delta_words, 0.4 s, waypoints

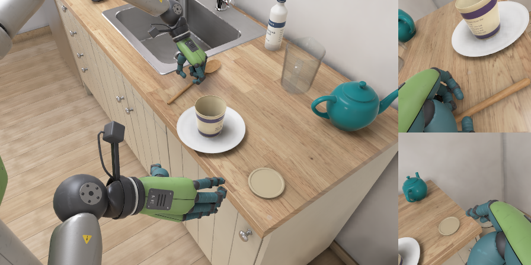R -17 524 360, 23 64 73, 95 1 -30, 96, tips 15 -18 120, 21 108 123, 4 112 122, -13 113 118, -28 110 98. L -29 696 856, -11 99 -10, -80 -2 60, 17, tips 17 -25 106, 17 -69 107, 6 -43 75, -10 -40 66, -21 -39 60. Camera 1630, 0 74 67, 100 0 0

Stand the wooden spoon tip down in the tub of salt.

R right 0 close 1t500500500i501503498m500500500r500499500l500500500 L down 28 near 1 tipaway 0 close 1t500500500i500499500m500500500r500500499l500500500
